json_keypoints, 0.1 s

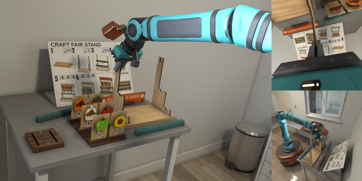R 759 345 217, 53 21 -82, -37 93 0, 6. Camera -310 552 518, 91 -25 -33, -22 -97 13
{"arm": {"points": [695.1, 319.4, 315.1, 763.7, 332.7, 216.7, 754.2, 356.5, 216.6]}}

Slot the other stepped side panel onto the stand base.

{"arm": {"points": [695.0, 320.0, 310.4, 762.6, 336.0, 212.1, 755.2, 354.6, 212.0]}}
